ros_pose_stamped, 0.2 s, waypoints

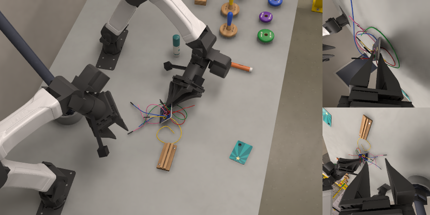R 229 -131 161, 33 32 -89, -73 -51 -45, 40. L 324 80 33, -28 -84 -46, 69 15 -70, 13. Camera 544 -771 1278, -16 55 -82, 97 23 -4
right_pose: {position: {x: 0.2294, y: -0.1312, z: 0.1608}, orientation: {x: -0.865, y: 0.443, z: -0.076, w: 0.222}}
right_gripper: {position: 0.0400}
left_pose: {position: {x: 0.3238, y: 0.0801, z: 0.0332}, orientation: {x: 0.402, y: 0.755, z: -0.512, w: 0.087}}
left_gripper: {position: 0.0134}

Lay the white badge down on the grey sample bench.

right_pose: {position: {x: 0.2293, y: -0.1309, z: 0.1603}, orientation: {x: -0.866, y: 0.440, z: -0.074, w: 0.228}}
left_pose: {position: {x: 0.3262, y: 0.0864, z: 0.0368}, orientation: {x: 0.405, y: 0.755, z: -0.509, w: 0.089}}
